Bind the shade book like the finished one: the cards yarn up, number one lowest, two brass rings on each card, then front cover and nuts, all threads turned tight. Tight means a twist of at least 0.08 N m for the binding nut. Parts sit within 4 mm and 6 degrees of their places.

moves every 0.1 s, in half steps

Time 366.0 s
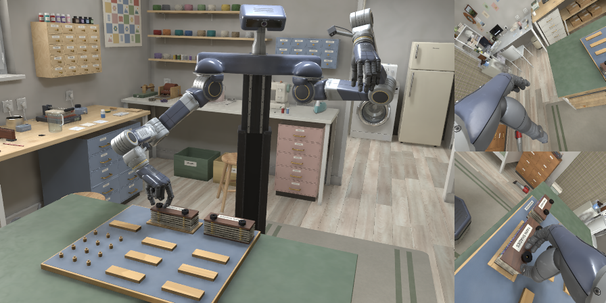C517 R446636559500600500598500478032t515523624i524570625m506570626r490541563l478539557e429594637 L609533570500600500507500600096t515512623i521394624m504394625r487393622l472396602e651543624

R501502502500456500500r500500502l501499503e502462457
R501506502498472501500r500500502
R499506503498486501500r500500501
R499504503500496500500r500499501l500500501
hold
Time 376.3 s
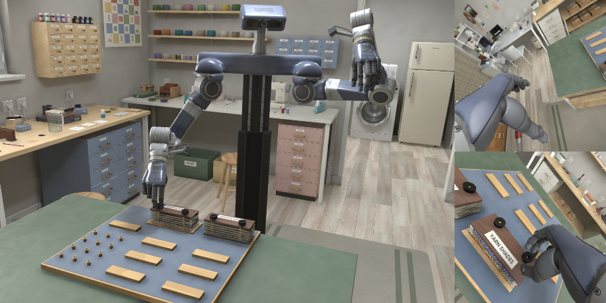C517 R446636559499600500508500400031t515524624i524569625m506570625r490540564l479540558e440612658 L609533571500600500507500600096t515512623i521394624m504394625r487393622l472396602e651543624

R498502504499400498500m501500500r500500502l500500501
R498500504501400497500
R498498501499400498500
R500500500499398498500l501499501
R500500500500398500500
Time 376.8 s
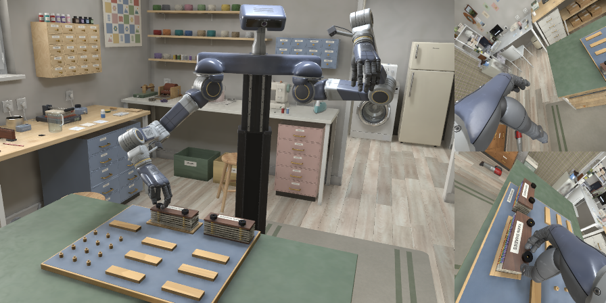C517 R446636559500600500586500448031t515524624i524569625m507570625r490540566l479539559e429599647 L609533571500600500507500600096t515512623i521394624m504394625r487393622l472396602e650543624

R500498500500402500500
R501498502499420498500
R501500502499438498500
R499504503498456501500
R499508503498472501500
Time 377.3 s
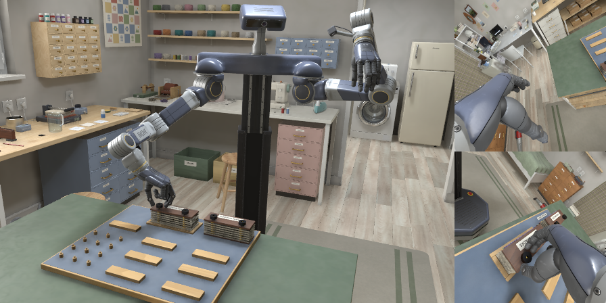C517 R446636559500600500600500507031t515524624i524569625m507570625r490540566l479539560e430587629 L609533571500600500507500600096t515512623i521394624m504394625r487393622l472396602e651543624

hold
R498502501501496502500
Re497488495
R501502502500500500500
hold
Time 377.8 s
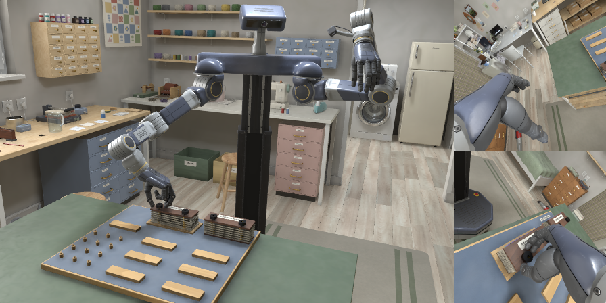C517 R446636559500600500599500511031t515524624i524569625m507570625r490540566l479539560e431585627 L609533571500600500507500600096t515512623i521394624m504394625r487393622l472396602e651543624

R499502503500504500500
R499502503500516500500
R500500504500530500500
R500500504500536500500
R499500503500534500500t500503500i500496500m500496500
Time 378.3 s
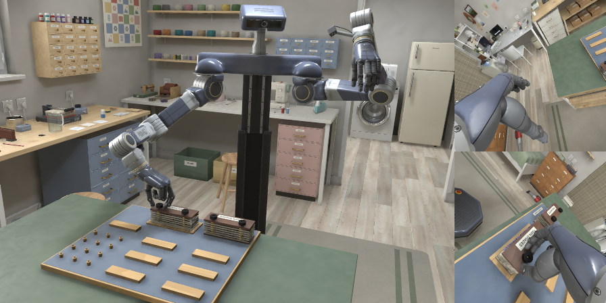C517 R446636559500600500599500489030t515524624i524569625m507570625r490540566l479539560e429589632 L609533571500600500507500600096t515512623i521394624m504394625r487393622l472396602e651543624

R501502502500520500500t500504500i500495500m500495500
Rt500504500i500495500m500495500
Rt500504500i500495500m500495500
Rt500504500i500495500m500495500
Rt500499500i500495500m500495500
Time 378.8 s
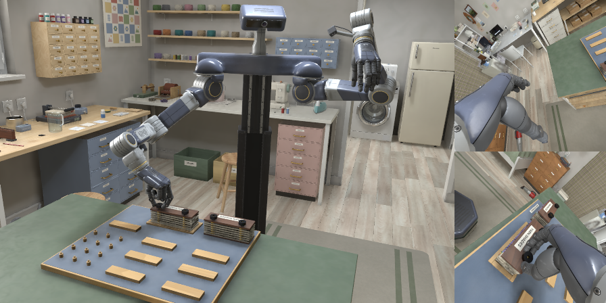C517 R446636559500600500599500483019t515528625i524561626m507563626r490540566l479539560e429591635 L609533571500600500507500600096t515512623i521394624m504394625r487393622l472396602e650543624

Rm499500500
Rt500505499i499498499m499498499l500500499
R498502504500506500500t500511498i499497499m499496498r500500497l500500498
R499502503500526500500t501512498m500495498l500500497
R499502503498548501500t501508498r500500497e492524545
R499502503498574501500i499496499r500500497l501501497
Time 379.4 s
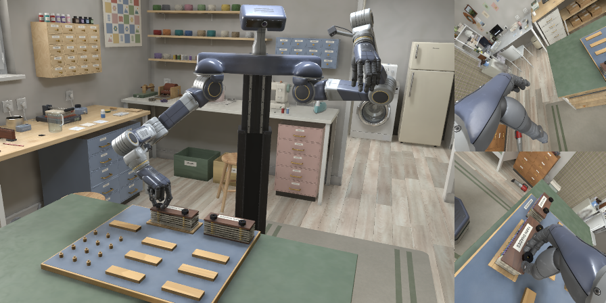C517 R446637559500600500594500465017t515530624i524561626m506563626r490540563l479539557e428594640 L609533571500600500507500600096t515512623i521394624m504394625r487393622l472396602e650543624

R499502503500594500500r500500497
R501502502499602498500t501508498i499495498r500500497l501501498
R501502502499604498500t501509497m500494497r500500497l500500498
R502502503500604500500t501510497m500493497l500500498
R501502502500604500500r500501497l500500498
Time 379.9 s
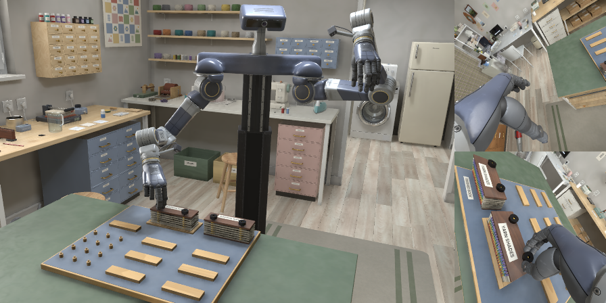C517 R446637559500600500527500404017t515530624i524561625m507563625r490540559l479540553e435609658 L609533571500600500507500600096t515512623i521394624m504394625r487393622l472396602e651543624

R501502502500604500500l500501498e541530499
R501502502502606499500
R501502502502606499500
R501502502501604502500r499501499l500501499e527500440
R501502502501604502500
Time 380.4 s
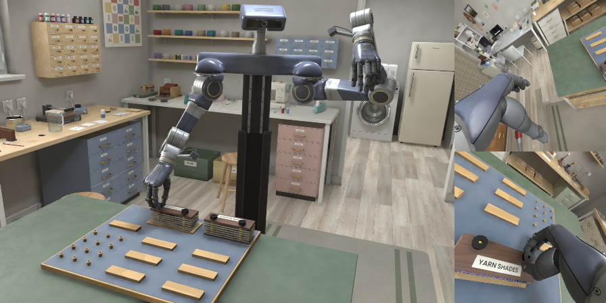C517 R446637559501600499435500424017t515530624i524561625m507563625r490541557l478541551e446614651 L609533571500600500507500600096t515512623i521394624m504394625r487393622l472396602e650543624

R499502503503602501500
R502502503503586501500r500502499e518474421
R502502503503564501500t501507498i499496499m499495498r500501500
R502502503502536499500t500502500i500499500m500498500
Rt500499500i500501500m500501500r500499500
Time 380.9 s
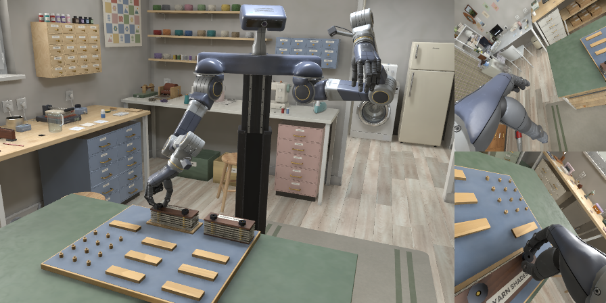C517 R446637559500600499401500483017t515530624i524561626m506563626r490542556l478542551e451610636 L609533570500600500507500600096t515512623i521394624m504394625r487393622l472396602e651543624

Rt500498500i500502500m500502500r500499500
Rt500497500i500503500m500503500
R499498503500498500500t500495500i500504500m500504500
R499494503500494500500t500496500i500507499m500505499r500499504l500498504
R499496503500474500500m500503499l500499503
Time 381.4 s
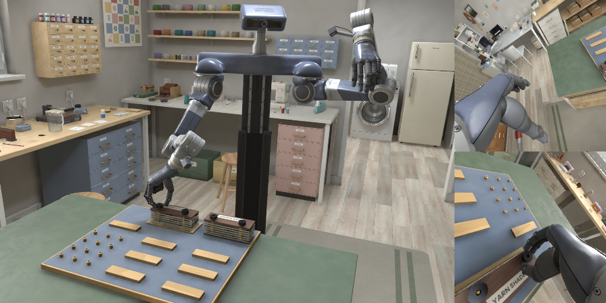C517 R446636559500600500402500482028t515525624i524567625m507568626r490541557l478541552e451610636 L609533571500600500507500600096t515512623i521394624m504394625r487393622l472396602e651543624

R498500501500452500500i500503500r500499507l501498506
R499502503500428500500l500500503e476514557
R499502503500408500500r500500504l500500503
R498502504500400500500r500500502l500500502
R499502503500400500500r500500502e470502560
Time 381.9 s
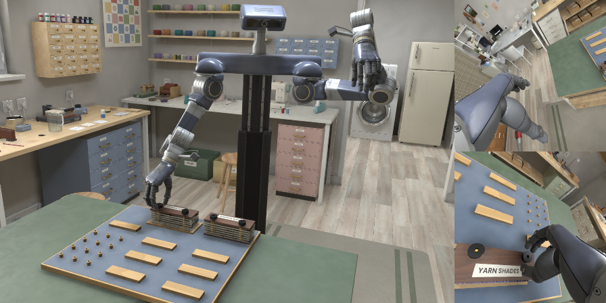C517 R446636559500600501437501422031t515524624i524570625m507570625r490540564l478540557e446614651 L609533571500600500507500600096t515512623i521394624m504394625r487393622l472396602e651543624

R499502503499400498500
R499502503499400498500l501500501
R499502503499400498500e449466512
R497500502499400498500
R497500502499400498500l500499501
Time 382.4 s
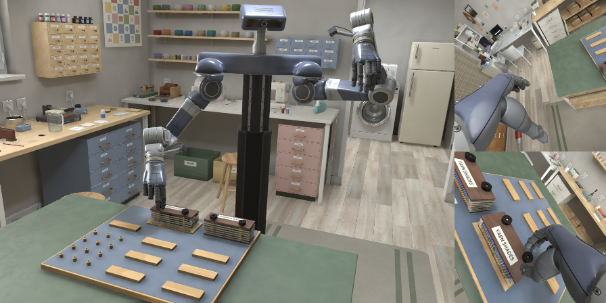C517 R446636559500600501526501404031t515524624i524570625m507570625r490540566l479540559e434608657 L609533571500600500507500600096t515512623i521394624m504394625r487393622l472396602e650543624

R498500501499398498500
R498500501499398498500
R498500501499402498500
R500498500497418499500
R501498502497438499500
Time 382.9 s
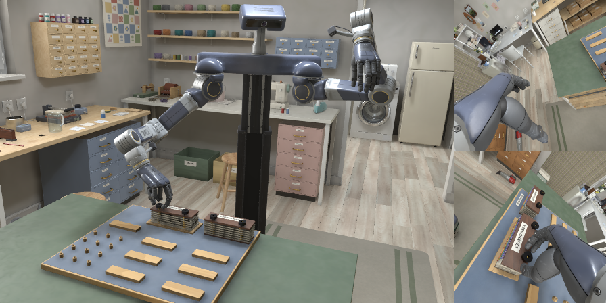C517 R446636559500600500592500460031t515524624i524570625m507570625r490540566l479539560e428594642 L609533570500600500507500600096t515512623i521394624m504394625r487393622l472396602e651543624

R501504502500458500500
R501508502501472502500
R499506503500486500500
R499502503500496500500
hold
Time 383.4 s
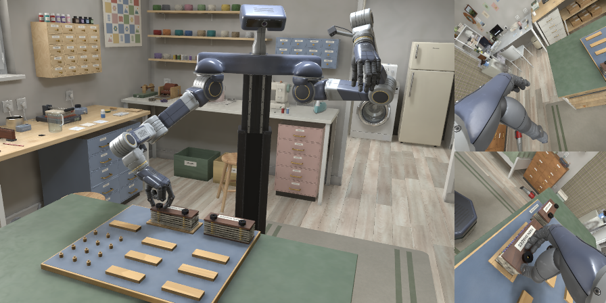C517 R446637559501600500599499483031t515524624i524570625m507570625r490540566l479539560e429591635 L609533571500600500507500600096t515512623i521394624m504394625r487393622l472396602e651543624

hold
R499498503500490500500e497484488
R498496501500478500500e499474475
R500498500500474500500
R501500502500474500500
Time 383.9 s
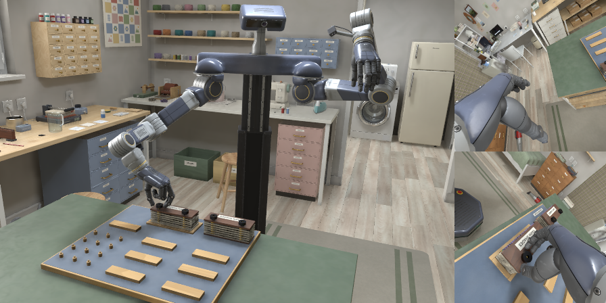C517 R446636559500600500600500496031t515524624i524570625m507570625r490540566l479539560e429587631 L609533571500600500507500600096t515512623i521394624m504394625r487393622l472396602e651543624

R501504502500476500500
R499506503498476501500t500503500i500496500m500496500
R499506503500484500500t500504500i500495500
Ri500495500m500496500
Rt500503500i500495500m500496500
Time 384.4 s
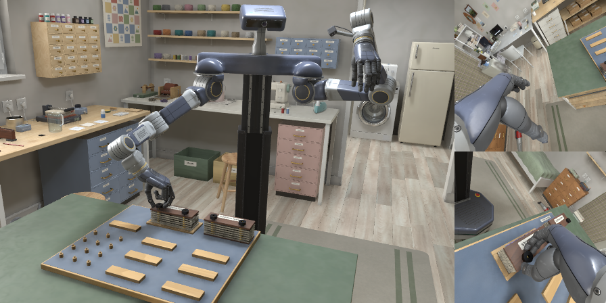C517 R446637559501600500599499513023t515527624i524565625m507566625r490540566l479539560e431584626 L609533571500600500507500600096t515512623i521394624m504394625r487393622l472396602e651543624

Rt500503500i500495500m500496500
Ri500494500m500496500
Rt500498500i500496500m500501500
Rt500503499i499498499m500498499l500500499
R499502503498504501500t501508498i499497498m500497498r500501498l500501498
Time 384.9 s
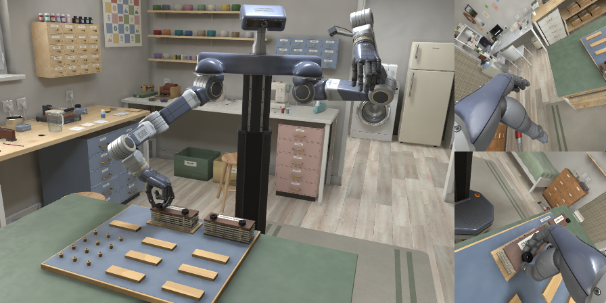C517 R446637559500600500599500512019t515528624i524561626m507563625r490540566l478539559e431584626 L609533571500600500507500600096t515512623i521394624m504394625r487393622l472396602e651543624

R499502503498524501500r500500497l501500497
R499502503500550500500t500505499r500500497l501501497
R499502503500576500500t500506499i499496499r500500497e479542571
R499502503500594500500m499497499r500500497l501500498
R500502504500602500500m499496499r500500497l500500498
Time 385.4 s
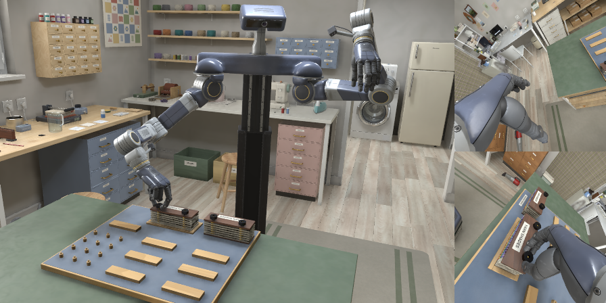C517 R446637559499600500587501451018t514530624i524561625m506564625r490540561l479540555e427594642 L609533571500600500507500600096t515512623i521394624m504394625r487393622l472396602e651543624

R499502503500606500500t502507498i499495499m499495499r500500497l500500498
R501502502499606498500t502508498l500500498
R501502502499604498500t502509498i499494498r500501497l500501498e530544550
R501502502500604500500t502510498i499493498m500494498l500501498
R501502502500604500500
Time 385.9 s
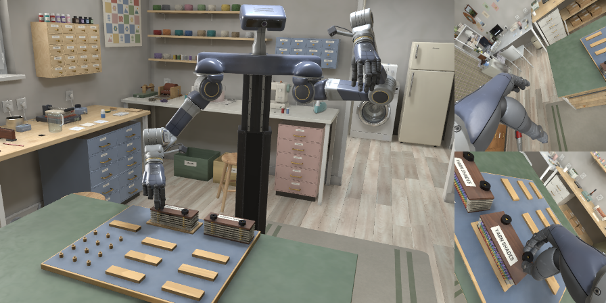C517 R446637559500600500507500400017t515530624i524561625m506563625r490541557l478541552e435609659 L609533571500600500507500600096t515512623i521394624m504394625r487393622l472396602e650543624

R501502502502604499500r499501499l500501499
R501502502502606499500
R501502502501606502500e531506447
R501502502501602502500i499494498r500502499
R501502502501586502500
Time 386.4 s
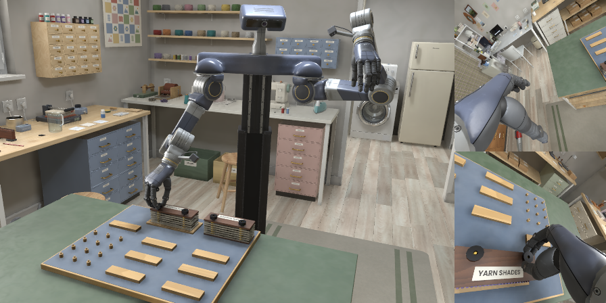C517 R446637559500600499422500437017t515530624i524560625m506563625r490543556l478542551e446614650 L609533571500600500507500600096t515512623i521394624m504394625r487393622l472396602e650543624

R502502503503564501500t501508498i499496499m500495499r500501499
R502502503503536501500t500503500i500499500m500498500r500499500
Rt500499500i500501500m500501500
Rt500498500i500502500m500502500
Rt500496499i500503499m500503499
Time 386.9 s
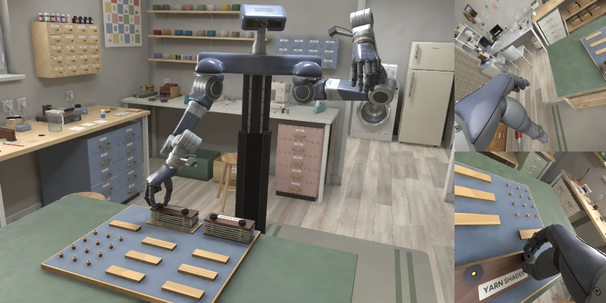C517 R446637559500600500410500456021t514529624i524563626m506565626r490542556l478542551e448612642 L609533571500600500507500600096t515512623i521394624m504394625r487393622l472396602e651543624

R499500503500498500500t500495500i500504500m500504500e491492496
R499496503500494500500t501496500i500508499m500505499r500500503l501498502
R498496501500476500500i499506500m500503500r500499504l501497503
R501500502500452500500r500499507l500498505
R499502503500426500500i499500500l500499504
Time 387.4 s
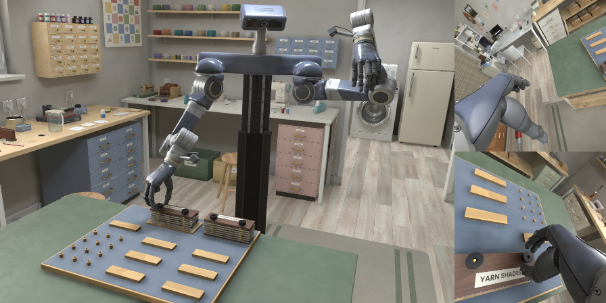C517 R447636559500600500425500434031t515524624i524570625m506570625r490541562l478539555e446613646 L609533571500600500507500600096t515512623i521394624m504394625r487393622l472396602e651543624

R498502504499408498500r500499504e472504559
R498500504499402498500r500500502l501500502
R498500504500400500500r500500502
R499502503500398500500r500500502l501500502
R498502501499398498500e444456501
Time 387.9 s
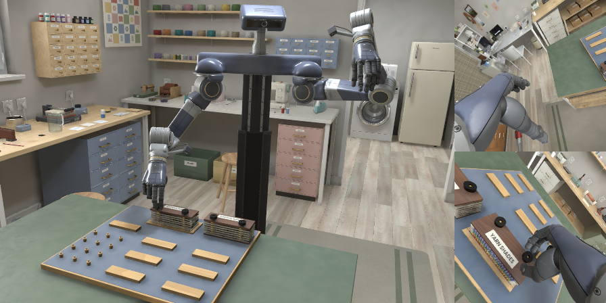C517 R446636559500600501509501400031t515524624i523570625m506570625r490540566l479539559e438611658 L609533571500600500507500600096t515512623i521394624m504394625r487393622l472396602e650543624

R498500501499400498500l500500501
R497500502499400498500
R498500501499398498500
R498500501499398498500
R500498500500398500500
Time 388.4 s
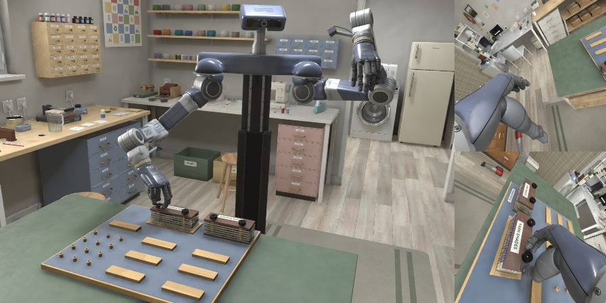C517 R446636559500600500586500449031t515524624i523570625m506570625r490540566l479539559e427597647 L609533571500600500507500600096t515512623i521394624m504394625r487393622l472396602e650543624

R500498500498402501500
R501498502497418499500
R501500502499438498500
R499504503500458500500e512464453
R499508503500472500500
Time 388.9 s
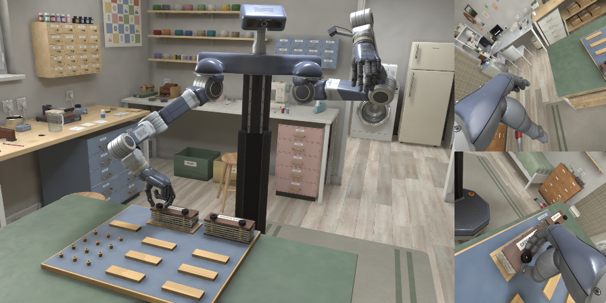C517 R446636559500600500600500508031t515524624i523570625m506570625r490540566l479539559e429585629 L609533571500600500507500600096t515512623i521394624m504394625r487393622l472396602e651543624

hold
R501504502500496500500
hold
hold
Rt500503500i500497500m500496500
R499500503t500504500i500496500m500495500
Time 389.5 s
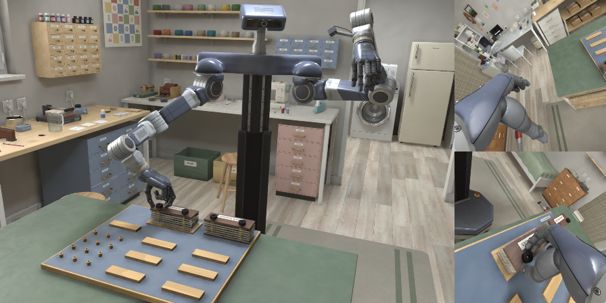C517 R446637559501600500599499512030t515524624i523569625m506569625r490540566l479539559e430584627 L609533571500600500507500600096t515512623i521394624m504394625r487393622l472396602e651543624

Rt500504500m500495500
R499500503500498500500t500504500i500496500m500495500
Rt500503500i500496500m500495500
Rt500504500m500495500
R501502502500502500500t500499500i500496500m500500499
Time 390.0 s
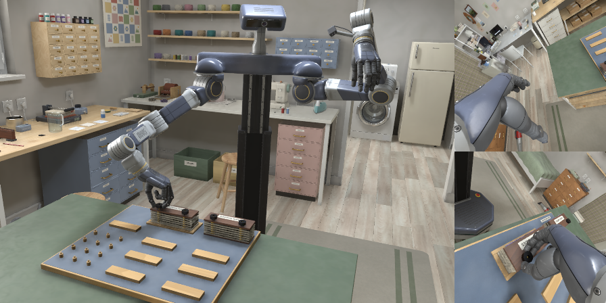C517 R446637559501600500599499513019t515529625i523563625m506562626r490540566l479539559e430584626 L609533571500600500507500600096t515512623i521394624m504394625r487393622l472396602e651543624

R499502503498506501500t500503499i500499500m500498499
R499502503498526501500t501508498i500498499m500496498r500500498l500501498
R499502503500550500500t501511498r500500497l501500497
R499502503502576499500t501508498l501501497
R500502504500594500500t501508498i499497499m500496499r500500497l501501497e485552588
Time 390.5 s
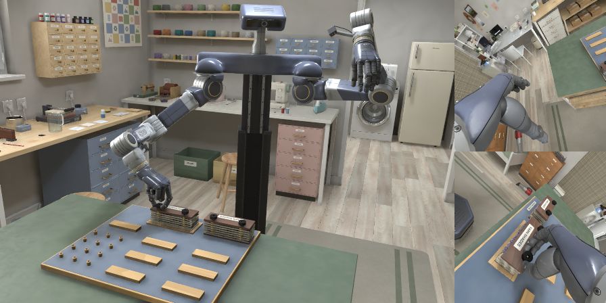C517 R446637559500600500595500468018t515530624i524564625m506562625r490540563l479539556e428591637 L609533571500600500507500600096t515512623i521394624m504394625r487393622l472396602e651543624

R500502504500602500500t501509498i499495499m500495499r500500497
R502502503500604500500t501510498m500494498l500500498
R502502503500606500500t502510497r500500497l500500498
R502502503500606500500l500500498
R501502502500604500500r500501497l500501498e534540529
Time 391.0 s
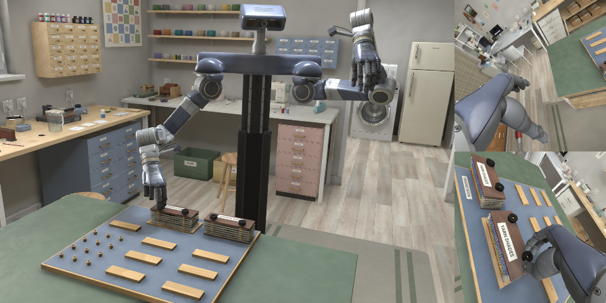C517 R446637559500600500526500403017t515531624i524563625m506562626r490540559l479540553e432606658 L609533571500600500507500600096t515512623i521394624m504394625r487393622l472396602e651543624

R503502501500604500500
R503502501500606500500
R503502501501606502500r500501498l500501499
R501502502501606502500e531506442
R501502502501602502500
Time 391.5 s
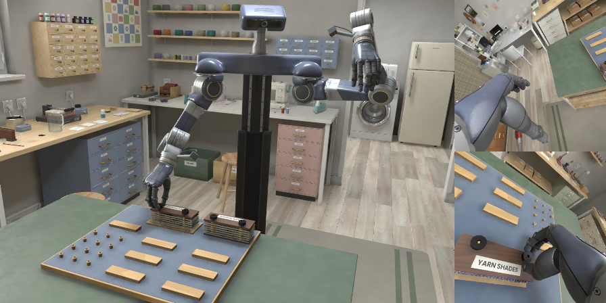C517 R446637559501600499433500425017t515530624i524563625m506562625r490542556l478542551e443613653 L609533571500600500507500600096t515512623i521394624m504394625r487393622l472396602e650543624

R500502500501586502500r499501499
R501502502501564502500t502508498i499496499m500496498
R499502503503536501500t501503500i500499500m500498500r500501500
Rt500499500i500501500m500501500r501499500
Rt500498500i500502500m500502500
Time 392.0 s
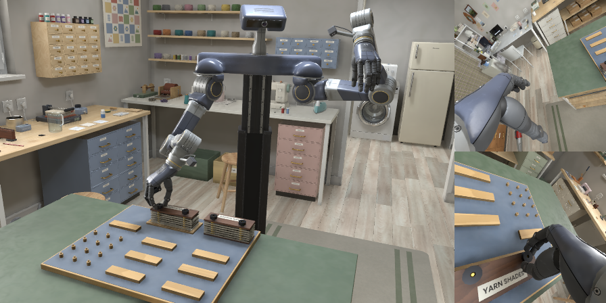C517 R446637559500600500410500457020t515529624i524564625m506563626r491542556l478542551e447612642 L609533571500600500507500600096t515512623i521394624m504394625r487393622l472396602e650543624

Rt500497500i500504500m500504500
R501498502t500496500i500504500m500505500
R501496502500494500500i500504500m500506500r500499502l500498504
R499496503500474500500r499499506l500499503e484496516
R498500504500452500500m500502500r499499505l500498506
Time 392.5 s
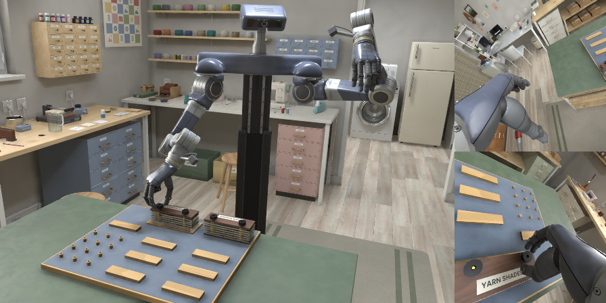C517 R446636559500600500416500445030t515525624i524569625m506570626r490540560l478540554e446611644 L609533570500600500507500600096t515512623i521394624m504394625r487393622l472396602e651543624

R498502504500428500500t500499500
R499502503500408500500r500500502l501499504e472504559
R499500503497400499500r500500502
R499500503499398498500r500500502l501500502
R498502501500398500500r500500502e450466521
